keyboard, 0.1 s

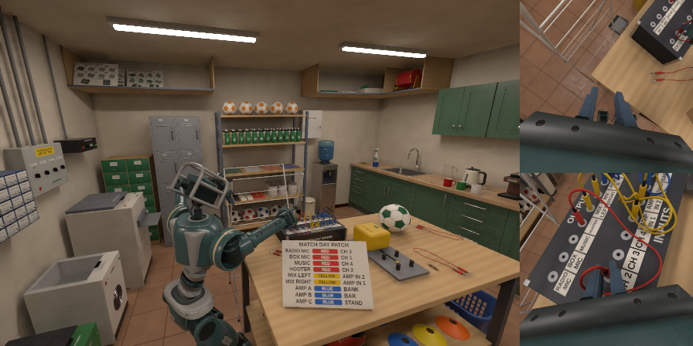R 238 728 1413, 43 74 51, 75 1 -66, 12. L -205 546 1404, 33 90 29, 66 0 -75, 30. Base. Camera 862, 0 23 97, 100 1 0

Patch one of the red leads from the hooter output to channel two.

R> f1 x11 L> d4 w3
